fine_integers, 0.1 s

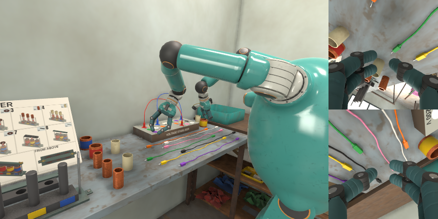R 479 -146 124, 6 -53 -85, 86 -41 32, 17, tips 0 -17 145, 12 17 147, -12 17 147. L 481 288 122, 6 53 -84, -85 -42 -32, 17, tips 0 17 145, 12 -17 147, -12 -16 146. Base. Camera -166 860 411, 71 -67 -21, -68 -73 5
47904,-14593,12388,22590,13110,-2984,1708,0,-1740,14538,1151,1704,14694,-1152,1651,14651,48137,28841,12245,-22684,12815,2992,1676,0,1705,14528,1151,-1713,14703,-1151,-1649,14627,0,0,0

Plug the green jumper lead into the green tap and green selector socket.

45036,-13874,9752,21170,13328,-4132,1722,0,-1736,14526,1151,1733,14673,-1152,1662,14646,45471,31396,9657,-21331,12967,4195,1644,0,1698,14520,1151,-1727,14698,-1152,-1619,14633,0,1,0
